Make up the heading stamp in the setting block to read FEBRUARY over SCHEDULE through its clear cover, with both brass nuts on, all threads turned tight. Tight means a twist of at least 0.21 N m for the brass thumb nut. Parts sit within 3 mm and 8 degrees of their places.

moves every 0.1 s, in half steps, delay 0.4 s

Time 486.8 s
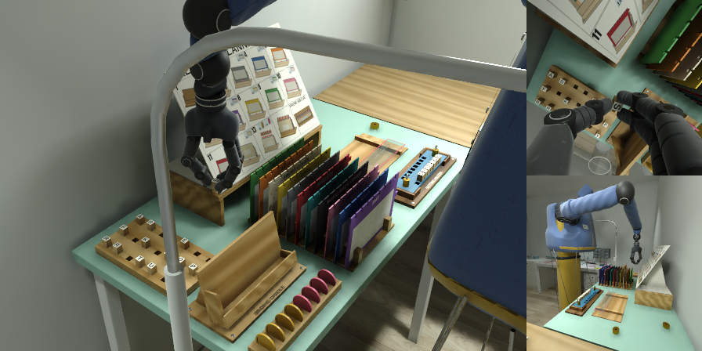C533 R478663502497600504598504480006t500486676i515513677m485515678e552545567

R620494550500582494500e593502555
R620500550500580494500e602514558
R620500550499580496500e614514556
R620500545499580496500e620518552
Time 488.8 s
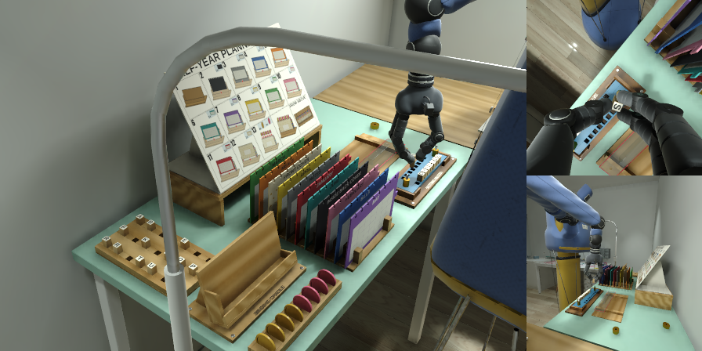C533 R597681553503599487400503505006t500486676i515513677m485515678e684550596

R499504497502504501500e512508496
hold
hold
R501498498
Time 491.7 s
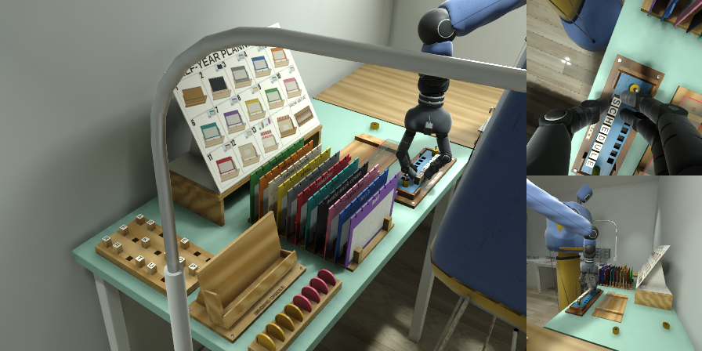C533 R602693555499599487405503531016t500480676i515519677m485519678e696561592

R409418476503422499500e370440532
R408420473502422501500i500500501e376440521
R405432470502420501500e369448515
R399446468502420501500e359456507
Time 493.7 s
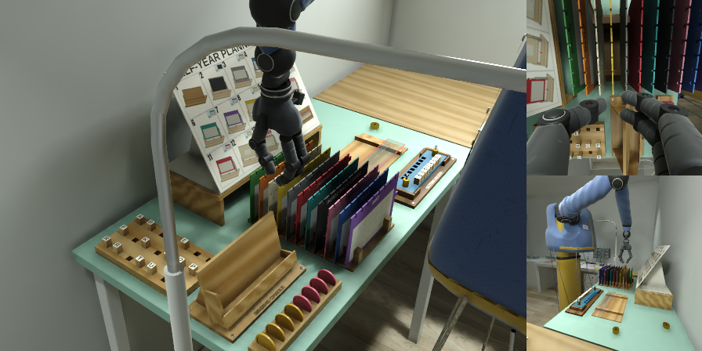C533 R506660500502600505580501439020t500478676i515520678m485520678e567531575

R409518423497422501500
R410522425497422501500
R419542430497422501500
R432564441497424501500
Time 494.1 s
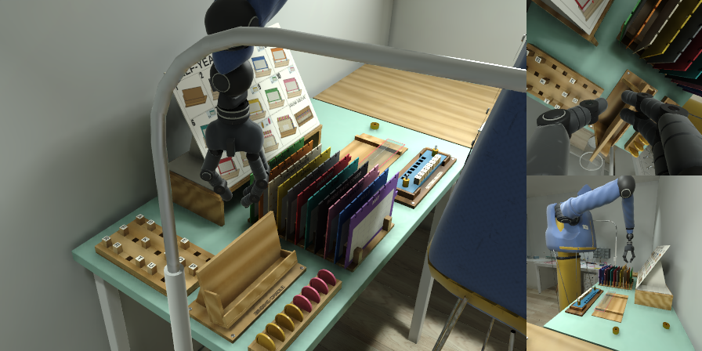C533 R485663483500600503600500496020t500478676i515520678m485520678e547531559

R448574456497430501500e454532439
R462576469497436501500
R474568478499448502500
R482556485499460502500
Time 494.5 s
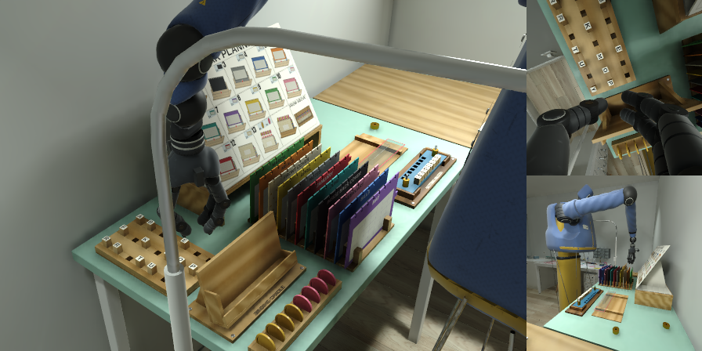C533 R464673465500600501580499560020t500478676i515520678m485520678e527535536

R488540491499472502500e490530488
R497528497499480502500e497530501
R502514501499490502500e502520507
Re502512507
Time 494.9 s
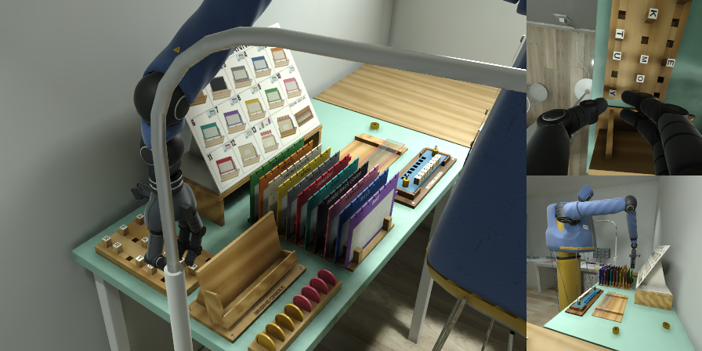C533 R458687460500600500552500586020t500478676i515520678m485520678e521540526

hold
R501498498
hold
hold
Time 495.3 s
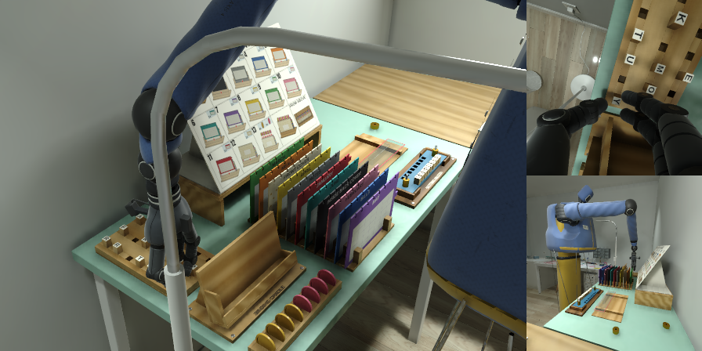C533 R457693459500600500540500592020t500478676i515520678m485520678e519545524

R503498499
R504498499
hold
hold
hold
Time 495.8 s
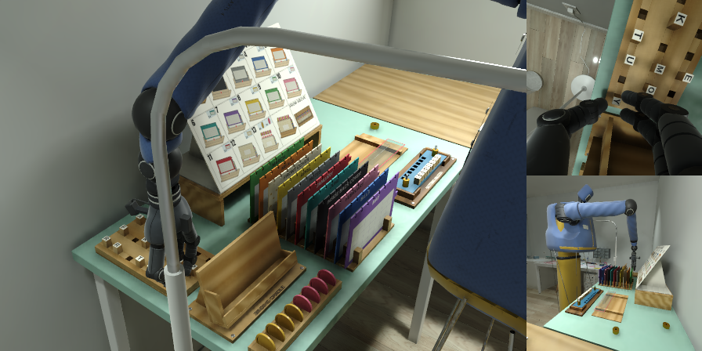C533 R457693459499600500540500591020t500478676i515520678m485520678e519546524

R501510498
R499520496
R499522496
R501516498t500504500i500495500m500496500
R500508500
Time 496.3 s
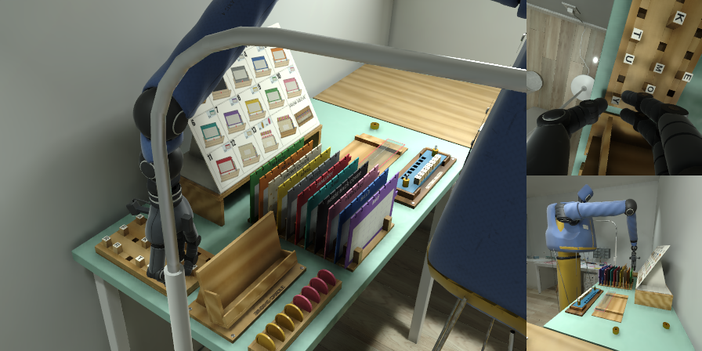C533 R457693459499600500541500591020t500478676i515520678m485520678e519545525

R501502498t500505500i500495500m500495500
R501500498t500504500i500496500m500495500
R501498498t500502499i500498499m500498499
R501484498t500504499i500496499m500497499
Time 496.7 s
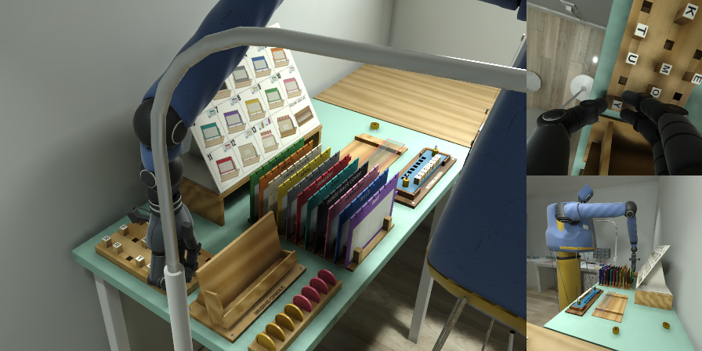C533 R457697459500600500541500591018t500479676i515519678m485520678e519549524

R503468499t500502499i500498499m500498499
R506454502500512500500
R512444509500528500500i500499500
R529426521499546502500
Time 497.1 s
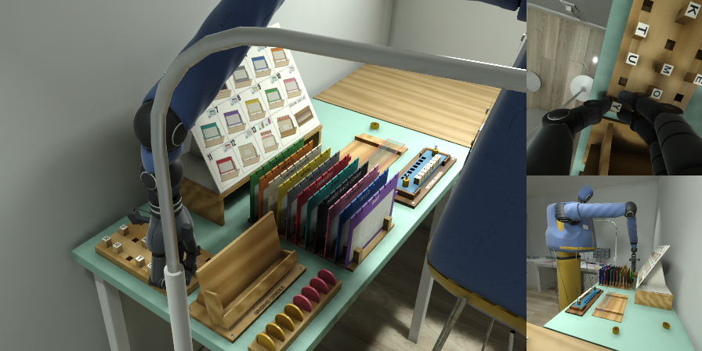C533 R457698459500600500541500591009t500484676i515514678m485515678e519550524

R545410533499562502500t500502499m500497499
R562410548500572500500t500503499i500498499
R577422557498576499500e567470586
R586438567498576499500t500503499
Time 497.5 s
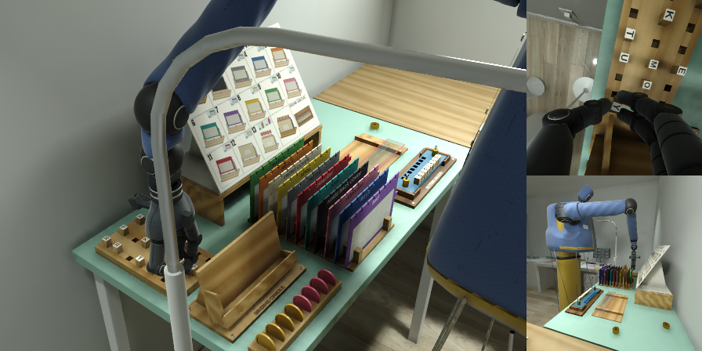C533 R458689460499600500550501587007t500484676i515512677m485515678e521544527

R593454572498574499500m500496499
R597464573500576500500
R598466576501576498500e590492581
R597468573501574498500e591486573
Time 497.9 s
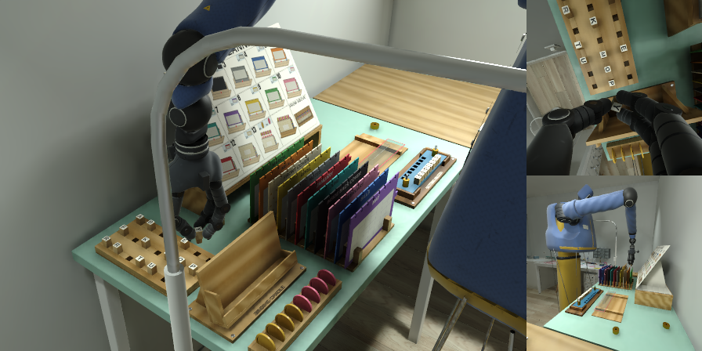C533 R471670470497600500587503549006t500485676i515512677m485515678e534536546

R597470573501574498500e595488568
R597476573501576498500e601494568
R600484576501576498500e604492561
R601492579503576499500e602464547
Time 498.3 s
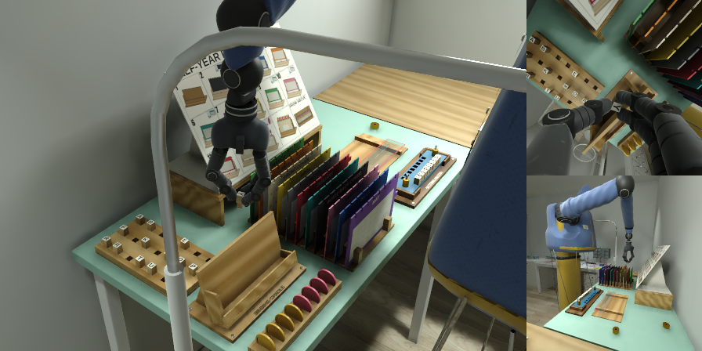C533 R492661487495600500600505494006t500485676i515511677m485515678e554533566

R600496576503574499500e602466541
R598496576501574496500e611492546
R600498576501574496500e621508548
R599500578503574497500e623510542
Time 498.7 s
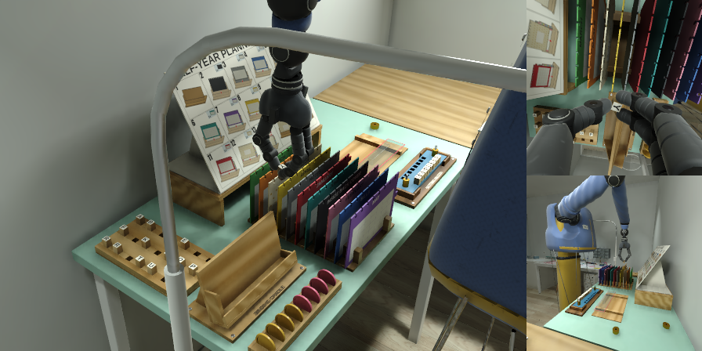C533 R513656505495600503580506440006t500485676i515511677m485515678e577530581

R599500578503576499500e633514537
R596502575503574499500e635516532
R598508576501574496500e636522523
R595520572501576496500e629528514
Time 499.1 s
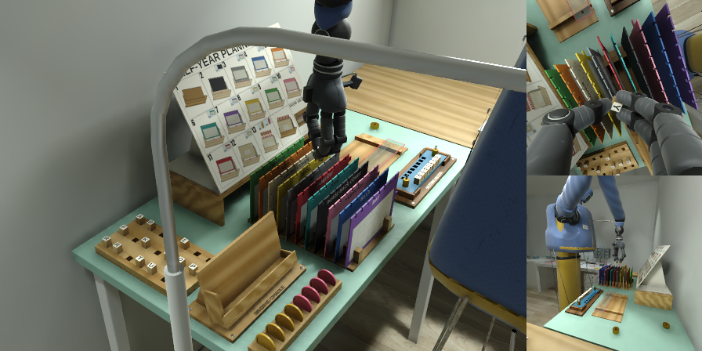C533 R536656523498600505534506406006t500485676i515511677m485515678e602526591

R593532572501576496500e630538511
R591542571503574497500e628544506
R588548570503574497500e620546498
R588552570501574496500e620548492
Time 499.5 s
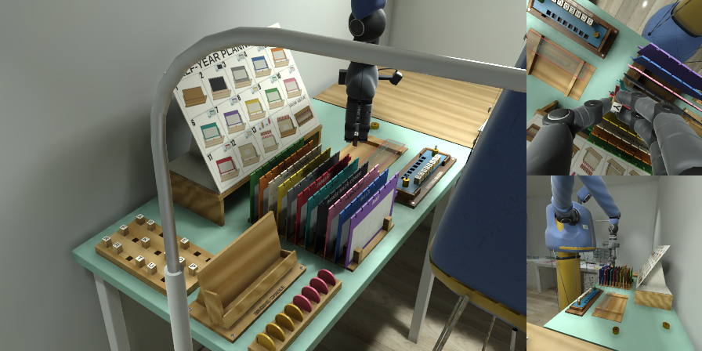C533 R558657541501600506477506403006t500485676i515511677m485515678e632530598

R588550570501574496500e620548486
R586550567501572496500e611544480
R586552567501572496500
R576546561503564499500
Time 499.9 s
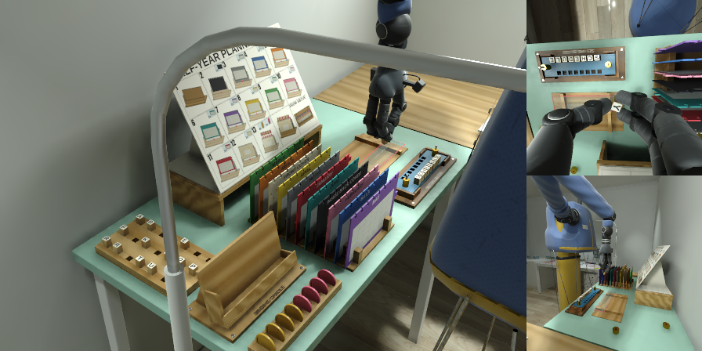C533 R578666557506600504427507432006t500485676i515511677m485515678e660539599

R566540552503556499500
R555534543501548498500
R542530532501540498500
R524526517503530499500
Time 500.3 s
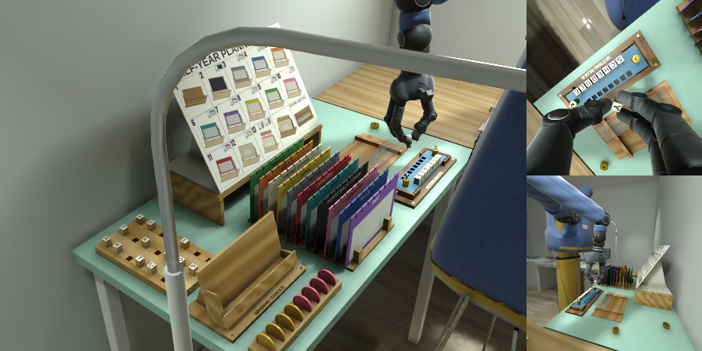C533 R598679574509600498402509483006t500485676i515511677m485515678e685548595

R509522505503520499500
R504512499
R501502498500502500500
hold
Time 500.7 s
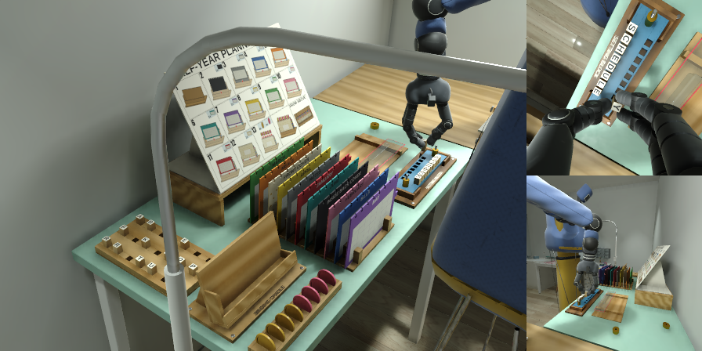C533 R611688584509599494403510521006t500485676i515511677m485515678e699555590

R501496498502500501500
hold
hold
hold
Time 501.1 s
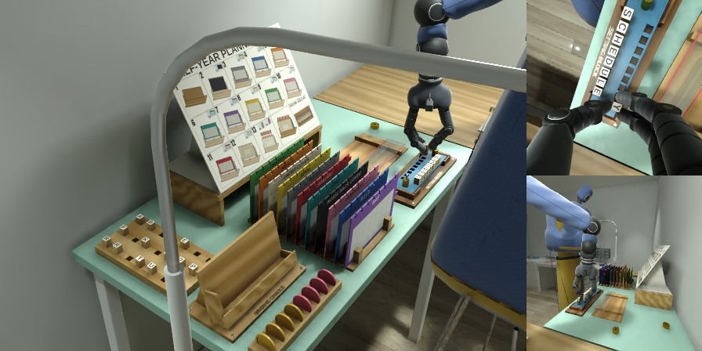C533 R612691585509599494405511530006t500485676i515511677m485515678e700556590

hold
R498496495
hold
hold
hold
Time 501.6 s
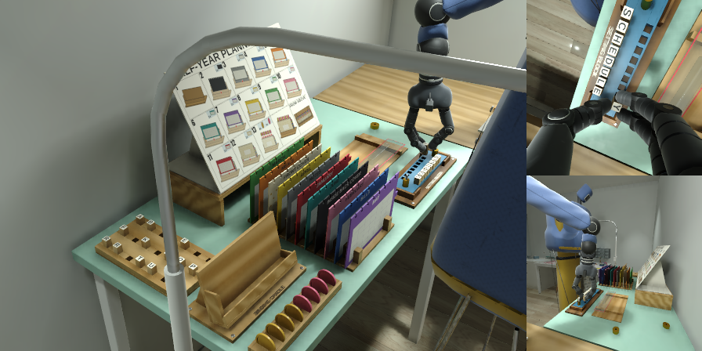C533 R613691585509599494405510530006t500485676i515511677m485515678e700556590

R499504497
R497510497501502503500
R497510497
R501506496
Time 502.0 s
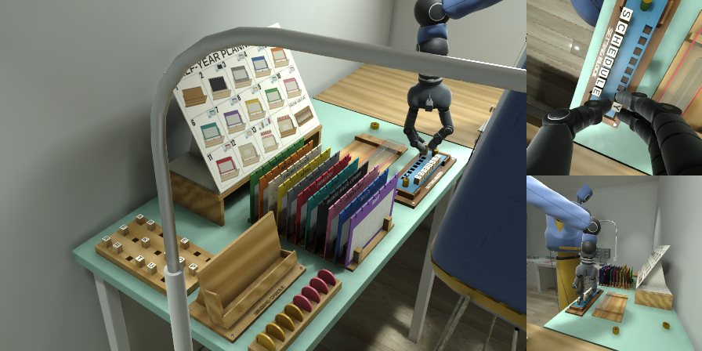C533 R612691585509599495405510530006t500485676i515511677m485515678e700556590

R501504496e504514499
R499504497e505518498
R501506498e503512499
R501504496
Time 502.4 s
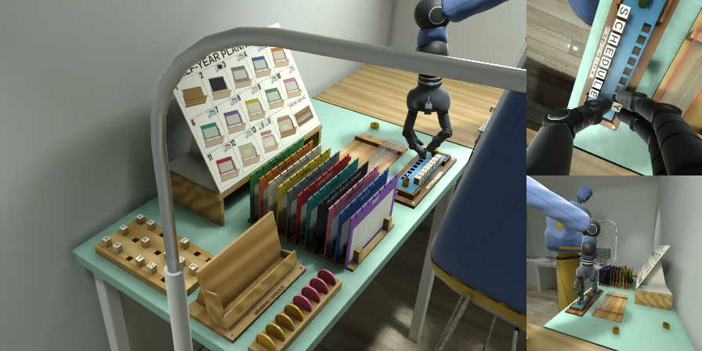C533 R612694585508600495405509531006t500485676i515511677m485515678e700557590

hold
hold
R499498497
hold
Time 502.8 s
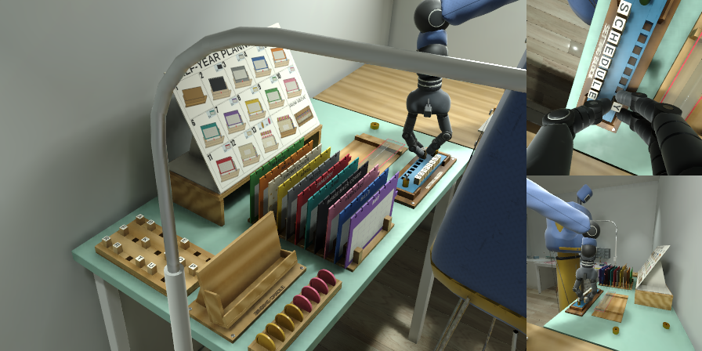C533 R612695585508600495405509531006t500485676i515511677m485515678e700559590

Rt500502500
Rt500501500i500499500m500499500
Rt500499500i500501500m500501500
Rt500498500i500503500m500502500
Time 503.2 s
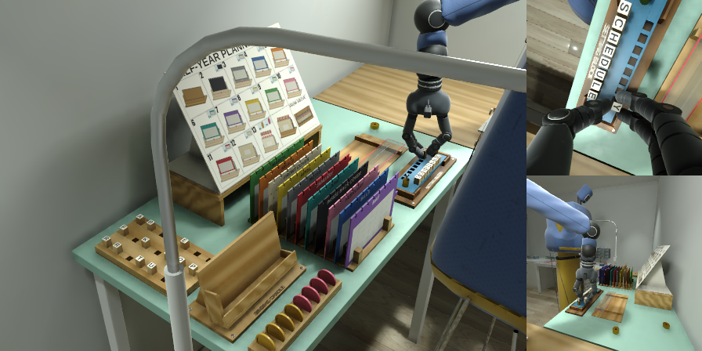C533 R612696585508600495405509531006t500485676i515511677m485515678e700559590

Rt500497500i500504500m500503500
Rm500503500
Ri500504500m500502500
Rt500499500
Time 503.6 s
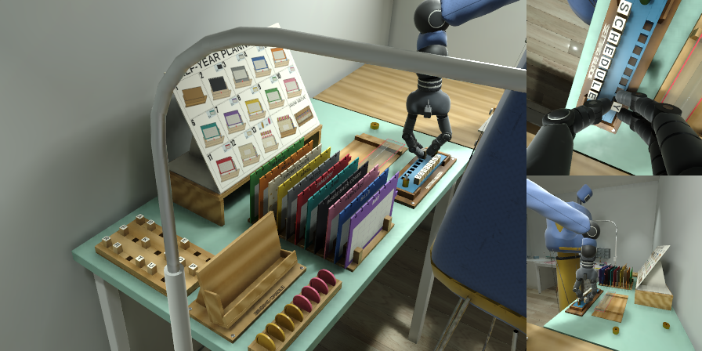C533 R612696585508600495405509531007t500484676i515512677m485515678e700559590

R501494498t500497500i500505501m500502500
R501478498
R498460495500496500500
R481448482500478500500m500501500
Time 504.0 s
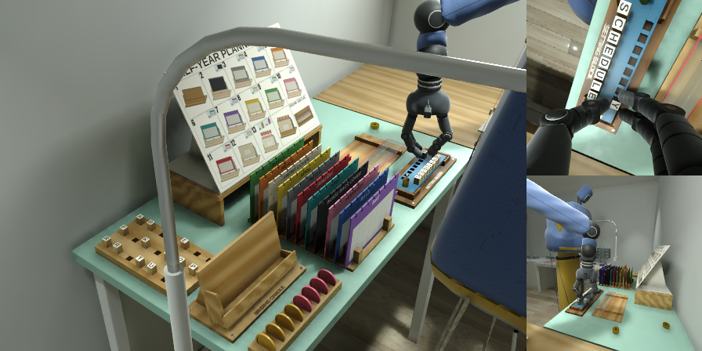C533 R612696585508600495405509531014t500481676i515516677m485518678e700559590

R456440469502460501500t500499500
R428440453502444501500
R410444438500432500500
R401442433500426500500e388466534
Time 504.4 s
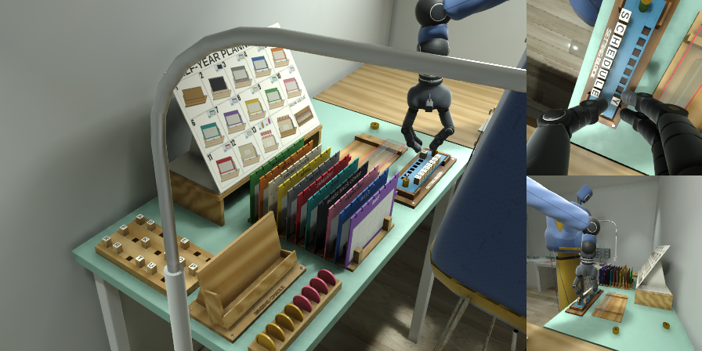C533 R611690584508600495404509528019t500479676i515520678m485520678e702558589

R403444433500428500500e385460529
R403444433499428502500e388462521
R404444431499426502500e390466516
R403448433499426502500e386466510
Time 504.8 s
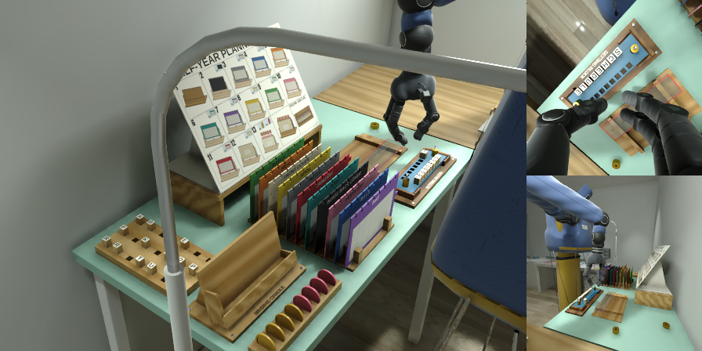C533 R594677573508600500402508482020t500478676i515520678m485520678e687554595

R399458432497428501500e380470504
R396472429497428501500e375476498
R394484428497426501500e374484491
R394490428497426501500e378490486
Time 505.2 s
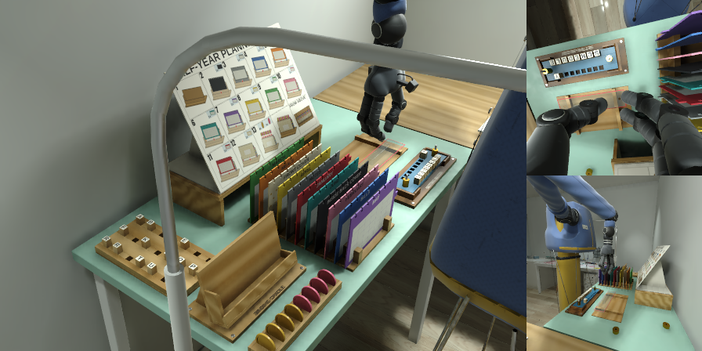C533 R570664557505600505432507427020t500478676i515520678m485520678e653542600

R392494427497428501500e378494479
R392496427499428504500e382496473
R394498428499428504500e388500468
R394498428497428501500e393500466
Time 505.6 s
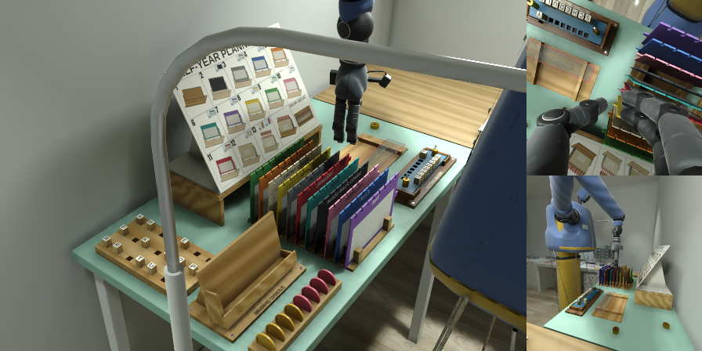C533 R549660544503600506476506403020t500478676i515520678m485520678e630538599

R392496427497428501500e397498461
R392496427497426501500e396498452
R392498429499426502500e401498450
R393500432499428502500e406502447
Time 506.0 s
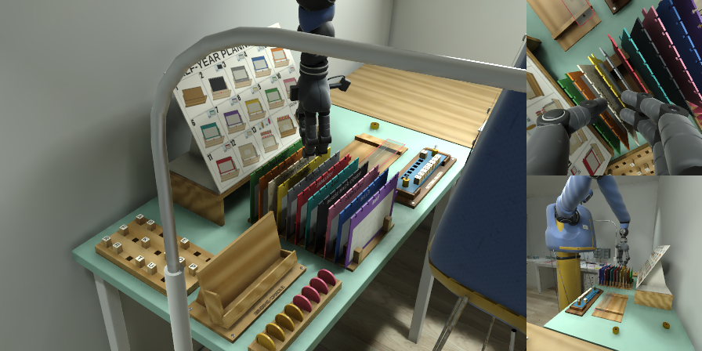C533 R525660528499600505531505405020t500478676i515520678m485520678e601536593

R391502435497428501500e410498442
R387512442497426501500
R383522452499426502500
R383532458499428502500
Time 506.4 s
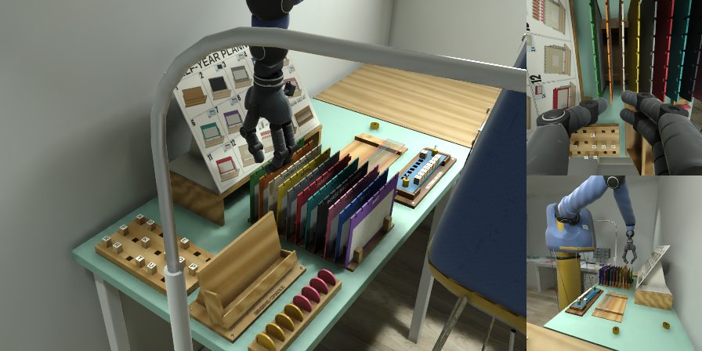C533 R500660512498600503578504437020t500478676i515520678m485520678e575534581

R383540464500428500500e415516423
R386546468500428500500e417518417
R389550471501428503500e419524411
R389554473501426503500e424528409
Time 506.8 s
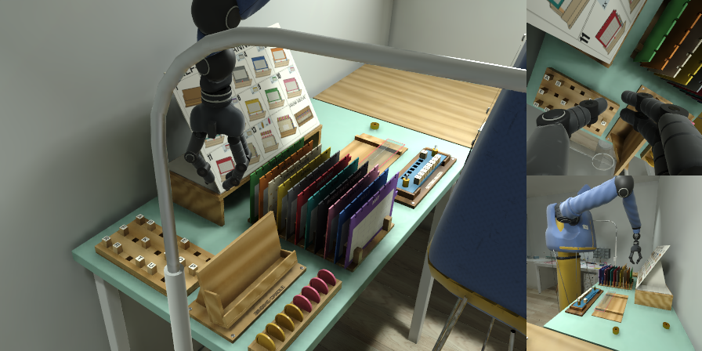C533 R474664500498600500599502489020t500478676i515520678m485520678e554534566

R389554473501428503500e424534398
R397550474501434503500e432536399
R410544478501442503500e447560417
R427536484501452503500e462574440
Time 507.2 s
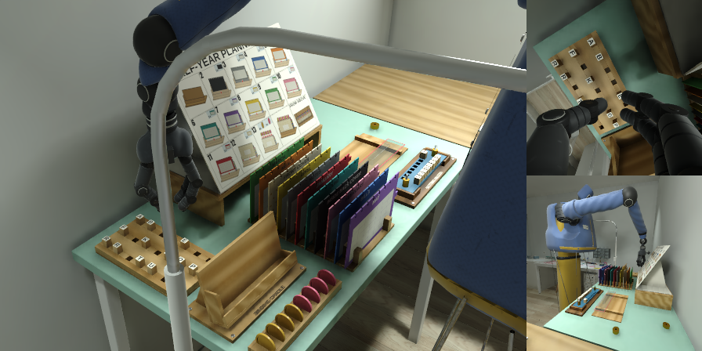C533 R446676492500600499586501551020t500478676i515520678m485520678e530540541

R445534487501460503500e471576456
R468528495503470503500e482558472
R487524500503482503500e493540485
R499512502501492503500
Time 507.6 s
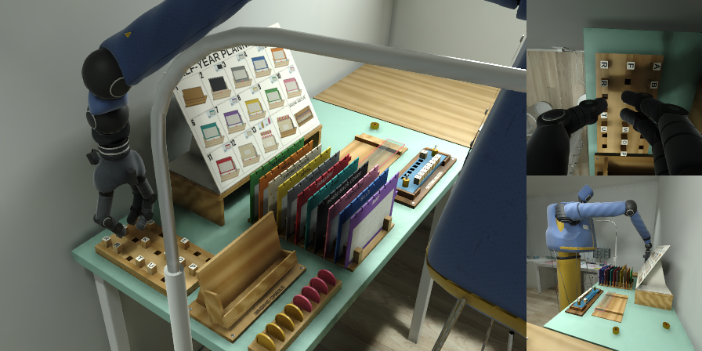C533 R427686487501600499558500581020t500478676i515520678m485520678e519547524

hold
R504498501
hold
hold
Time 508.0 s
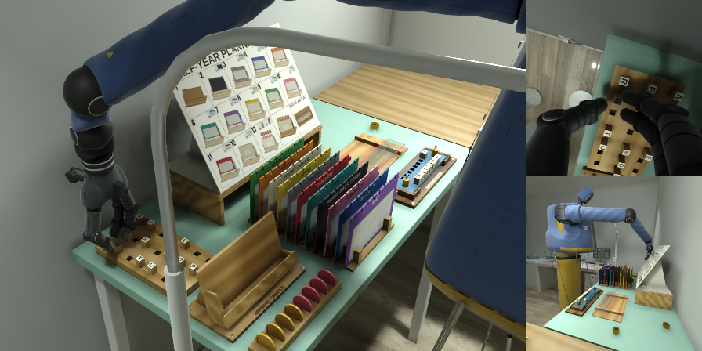C533 R420692485500600500541500591020t500478676i515520678m485520678e515559517

hold
R503498499
R504500499
hold
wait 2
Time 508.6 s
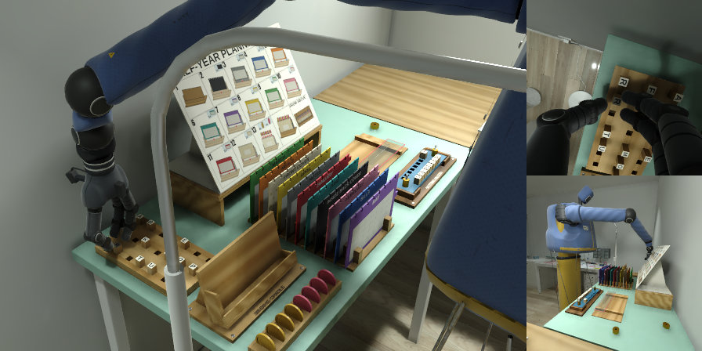C533 R420692486499600500541500591020t500478676i515520678m485520678e515559518

R503506499
R503516499
R503520499500498500500
R503518499t500503500i500496500m500496500e501530496
R501510498t500504500i500495500m500495500e499530497
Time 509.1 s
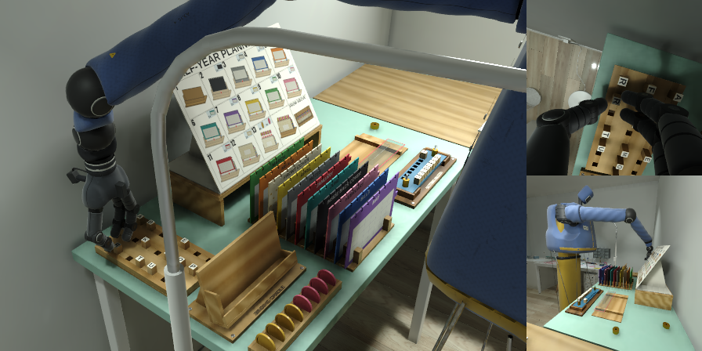C533 R421693486499600500541500591020t500478676i515520678m485520678e516559518

R503504499t500504500i500495500m500495500e498514495
R503500499t500504500i500496500m500495500e498506493
Rt500501500i500499500m500499500e498510495
R503484499t500503499i500497499m500497499
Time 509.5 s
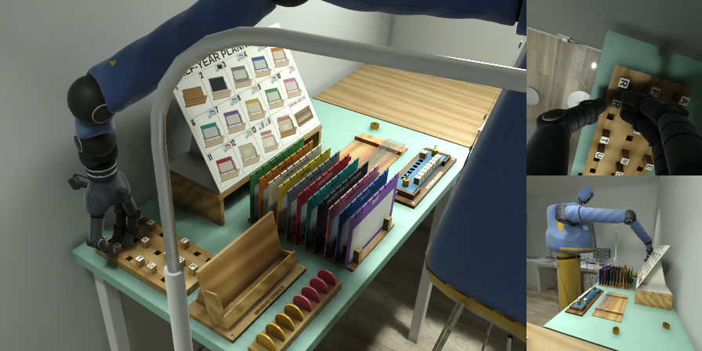C533 R421697486499600500540500592017t500479676i515519678m485519678e516564518

R504470499500502500500t500503499i500497499
R508456501500512500500
R518450502500526500500
R554452509498544499500m500497499
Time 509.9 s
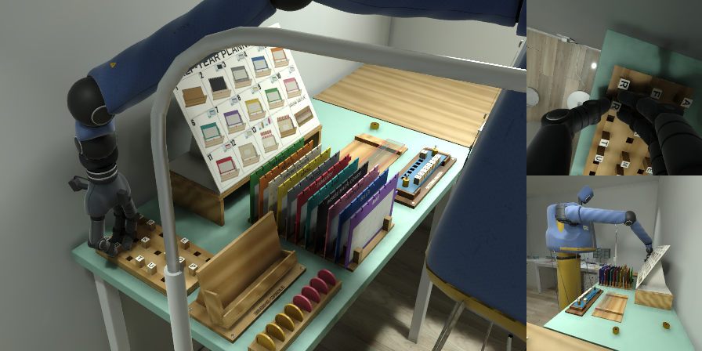C533 R421698486499600500540500592010t500483676i515514678m485515678e515564518

R588454515497558501500
R607450521497564501500t500503499m500496499
R615448522496568501500i500498500
R616448520496570499500
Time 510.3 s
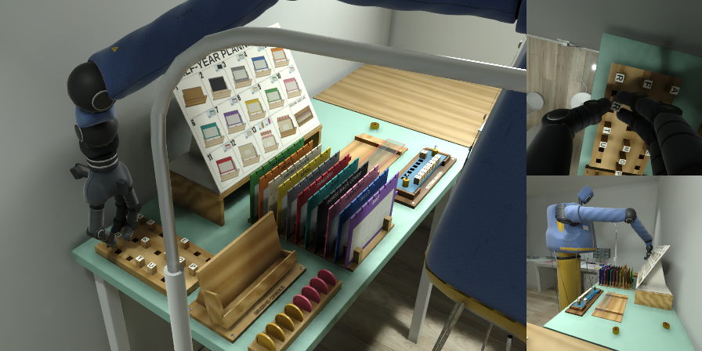C533 R423689487499600500549500587007t500484676i515512677m485514678e518559522

R614448520496572499500t500503499
R610450520498570499500t500504499m500496498e573476575
R608452524499568497500e568440560
R606450532499568497500e568420552
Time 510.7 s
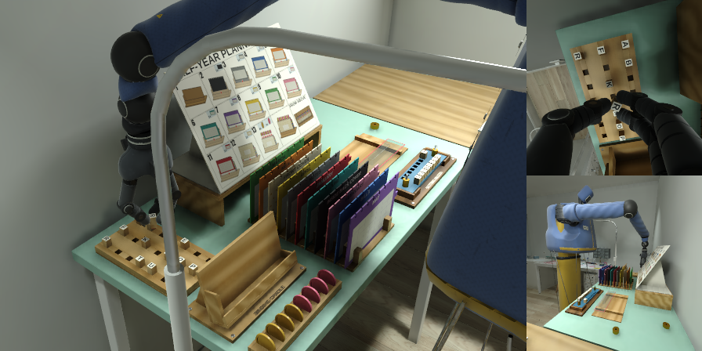C533 R444679491496600499584504555007t500484676i515512677m485514678e533556547

R606448542498570499500e580432556
R605454551498570499500e587434555
R605462557497572497500e590446551
R606470559499574497500e597476556
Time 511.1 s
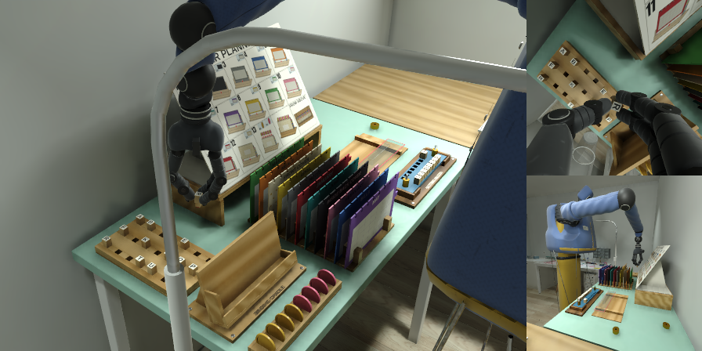C533 R469668496494600499600506504006t500485676i515511678m485514678e550549565

R605482561501572498500e601498557
R605492561501570498500e601492551
R605498563501570498500e595466536
R605498563501570498500e600472534
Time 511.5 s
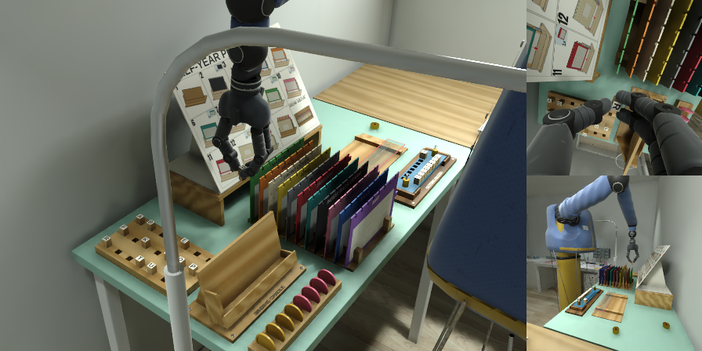C533 R492658508493600501587507451006t500485676i515511678m485514678e570534577

R607498562503572499500e606494536
R607500562503570499500e612508536
R605500563503570499500i500498499m500495499e616512533
R605502563503570497500e617514529
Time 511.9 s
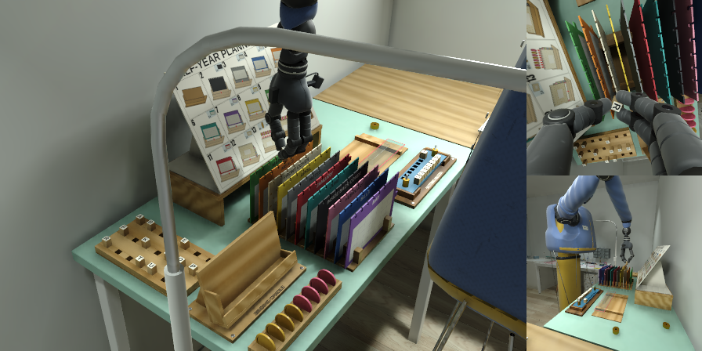C533 R516656522493600505549507413006t500485676i515511678m485514678e592530588

R603504563503570497500e619516524
R602514560503570497500e614520515
R600526559503572497500e613528511
R598538559501572496500e612540508
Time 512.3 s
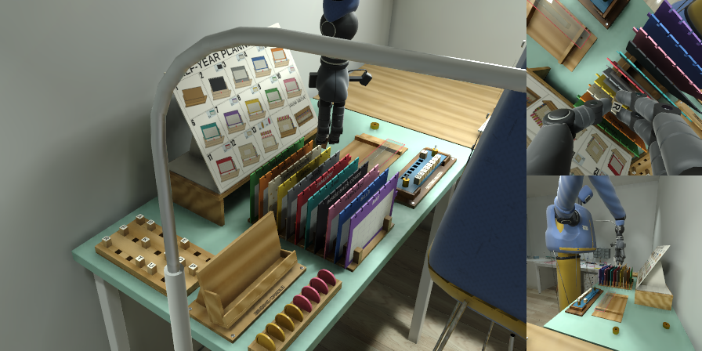C533 R540656537496600508496508400006t500485676i515511678m485514678e617530595

R594546557501570496500e607546504
R594552557503570497500e609546499
R592552557503570497500e609548492
R594550557503570497500e611546487
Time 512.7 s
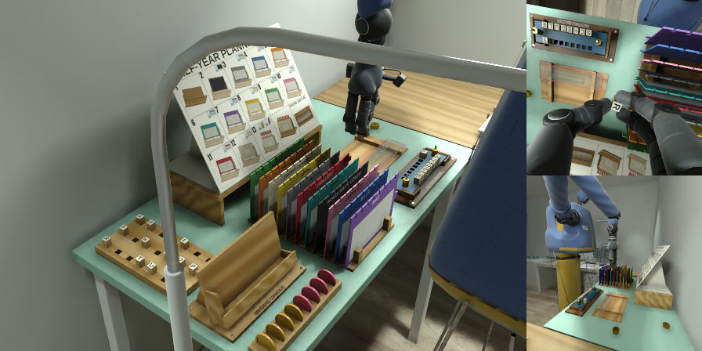C533 R563660552502600510444509418005t500485676i515511677m485514678e643534599

R590548556503566497500e604540482
R584546551501562496500e592532480
R572540543501556498500e580534478
R556540533503548499500e560538481
